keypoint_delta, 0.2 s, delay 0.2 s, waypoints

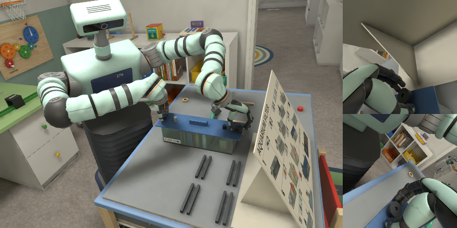R -90 506 812, -1 100 0, 23 0 97, 33, tips 13 17 104, 20 62 105, 6 63 105. L 179 506 691, 1 100 0, -99 1 -11, 34, tips 13 -16 105, 19 -63 105, 5 -63 106. Base. Camera 1364, -6 52 85, 99 11 0

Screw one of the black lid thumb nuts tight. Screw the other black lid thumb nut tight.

R500500500502500512497500488t500506500i500493500m500493500 L500500500513500502487500499t500493500i500507500m500508500 B501499500
